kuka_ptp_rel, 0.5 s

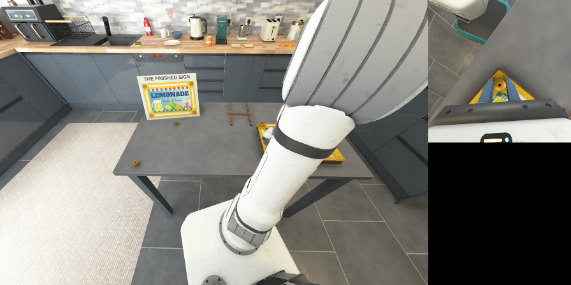R joints 47 3 137 0 40 -163, 282 -240 55, 0 0 -100, 89 45 -1, 27. Torso joints 448. Base. Head -18 50. Camera -3 127 595, 61 -20 -77, -31 -95 0

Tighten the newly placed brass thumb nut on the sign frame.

PTP_REL {A1 0.32, A2 0.09, A3 -0.12, A4 0.28, A5 0.27, A6 59.72}
GRIP(0.0)
